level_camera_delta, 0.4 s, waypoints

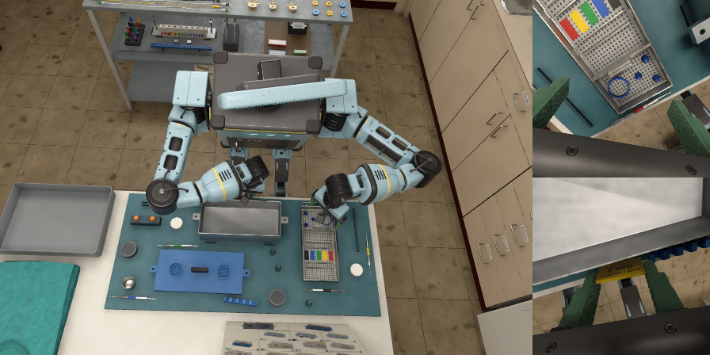R -19 1265 617, -21 98 2, -98 -21 0, 49. L 273 1188 510, 0 100 0, -68 -1 73, 110. Base. Camera 1358, 5 88 48, 100 -5 0

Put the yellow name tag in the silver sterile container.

R501508495500500501494 L500500500 B500500500
